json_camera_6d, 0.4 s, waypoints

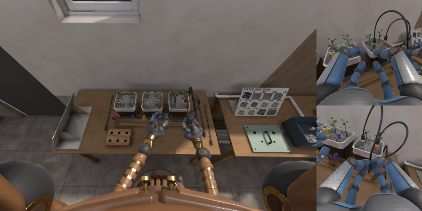R 211 104 972, -17 -63 76, 85 29 43, 6, tips 0 -9 177, 13 4 178, 4 17 176, -13 -2 174. L 34 81 966, 40 -67 62, 69 -22 -69, 41, tips 0 30 179, 31 0 179, 0 -31 179, -30 0 179. Base. Head 0 57. Camera 1116, 0 -54 -84
{"right": {"position": [0.211, 0.104, 0.972], "rotation": [0.493, -0.721, -0.488, 0.854, 0.294, 0.429], "gripper": 0.006, "thumb": [0.000, -0.009, 0.177], "index": [0.013, 0.004, 0.178], "middle": [0.004, 0.017, 0.176], "ring": [-0.013, -0.002, 0.174]}, "left": {"position": [0.034, 0.081, 0.966], "rotation": [-0.600, -0.706, -0.377, 0.691, -0.219, -0.689], "gripper": 0.041, "thumb": [0.000, 0.030, 0.179], "index": [0.031, 0.000, 0.179], "middle": [0.000, -0.031, 0.179], "ring": [-0.030, 0.000, 0.179]}, "base": [0.000, 0.000, 0.000], "head": [0.000, 0.999]}

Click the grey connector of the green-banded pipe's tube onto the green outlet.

{"right": {"position": [0.120, 0.076, 1.023], "rotation": [0.698, -0.442, -0.563, 0.713, 0.355, 0.605], "gripper": 0.000, "thumb": [0.000, 0.016, 0.159], "index": [-0.024, 0.000, 0.149], "middle": [0.000, -0.016, 0.152], "ring": [0.016, 0.000, 0.152]}, "left": {"position": [-0.095, 0.123, 0.948], "rotation": [-0.496, -0.829, -0.259, 0.778, -0.292, -0.556], "gripper": 0.041, "thumb": [0.000, 0.031, 0.179], "index": [0.031, 0.000, 0.179], "middle": [0.000, -0.031, 0.179], "ring": [-0.031, -0.001, 0.179]}, "base": [0.000, 0.000, 0.000], "head": [0.000, 0.999]}
